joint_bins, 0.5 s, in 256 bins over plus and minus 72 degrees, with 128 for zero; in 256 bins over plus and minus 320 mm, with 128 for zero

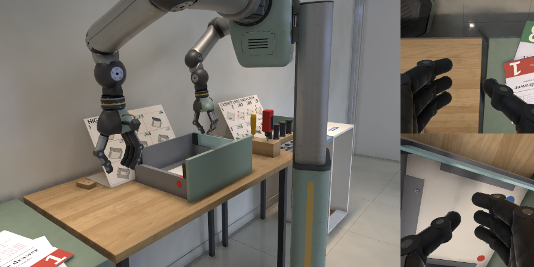R joints 87 46 -123 125 -62 -16 -14, 328 -218 174, -10 1 -100, -100 2 10, 14, tips 0 -17 145, 23 15 146, 0 15 146, -23 15 146. L joints 94 86 -114 119 -72 -9 3, 362 444 240, 1 0 -100, 48 87 0, 36, tips 0 28 145, 23 -26 146, 0 -26 146, -23 -26 146. Torso joints 912. Base. Camera -106 1171 521, 31 -92 -24, -95 -31 -4

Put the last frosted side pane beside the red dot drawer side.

126 158 129 122 137 129 174 28 128 128 128 128 128 128 128 128 128 128 128 128 128 128 128 127 128 128 128 74 128 128 128 128 128 128 128 128 128 128 128 128 128 128 128 128
